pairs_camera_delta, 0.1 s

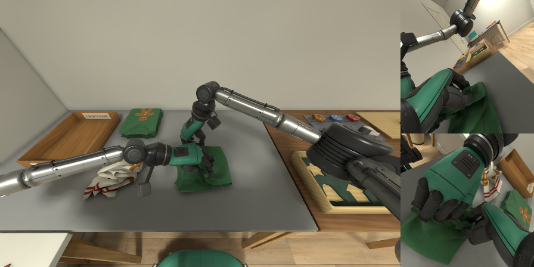R -7 52 518, 32 63 71, -93 36 11, 8, tips 16 40 122, 21 62 125, 4 64 124, -13 61 121, -28 62 109. L 13 124 444, 43 60 68, -88 44 18, 3, tips 15 -43 122, 21 -61 125, 4 -61 125, -13 -57 122, -28 -58 109. Base. Head 0 36. Camera 481, 0 -71 -70

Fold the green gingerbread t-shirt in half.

R: position x=-8 y=+9 z=+6 rotation rx=+0.0 ry=+0.6 rz=+0.0 grip=-8 thumb thumb_x=+1 thumb_y=+12 thumb_z=-5 index index_x=+0 index_y=-7 index_z=-2 middle middle_x=+0 middle_y=-3 middle_z=-1 ring ring_x=+0 ring_y=-1 ring_z=+0 little little_x=+0 little_y=+0 little_z=+0 | L: position x=-7 y=+9 z=+6 rotation rx=+0.1 ry=+0.9 rz=-0.2 grip=-3 thumb thumb_x=+2 thumb_y=-13 thumb_z=-5 index index_x=-1 index_y=+11 index_z=-4 middle middle_x=+0 middle_y=+3 middle_z=-2 ring ring_x=+0 ring_y=+1 ring_z=+0 little little_x=+0 little_y=+0 little_z=+0 | base forward=+0 left=+0 turn_left=+0.0
